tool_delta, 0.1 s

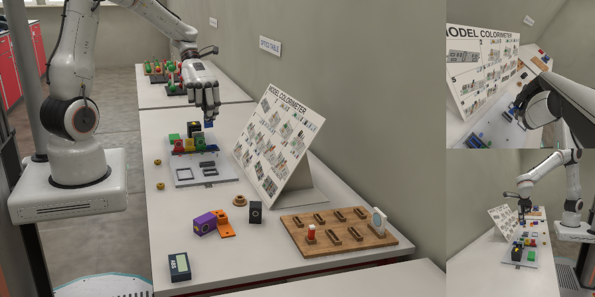R -54 407 1236, 4 100 -7, 41 -7 -91, 1, tips 22 57 175, 33 80 177, 9 79 177, -14 60 79, -31 60 73. Base. Camera 592, 0 40 92, 100 1 0

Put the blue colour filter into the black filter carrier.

R521455526501499510499t501513495i499495498m499493497r500500500l501500500 B500500500
